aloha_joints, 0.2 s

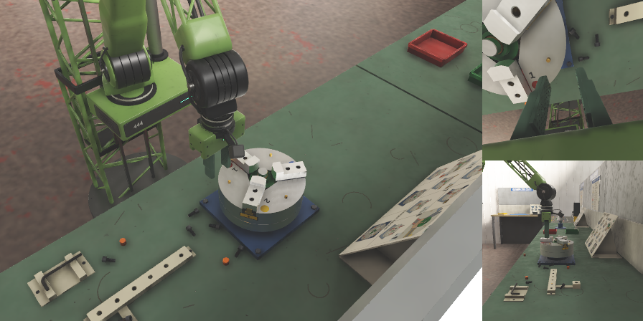R joints 15 21 113 0 47 -14, 690 -163 153, -1 0 -100, 0 -100 0, 36. Torso joints 567. Base. Camera 1166 -580 838, -49 50 -72, 70 72 2
[0.253, 0.359, 1.969, -0.002, 0.819, -0.252, 0.34, 0.567, 0.000, 0.000, 0.000]

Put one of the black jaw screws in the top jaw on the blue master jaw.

[0.253, 0.359, 1.969, -0.002, 0.818, -0.253, 0.34, 0.567, 0.000, 0.000, -0.041]
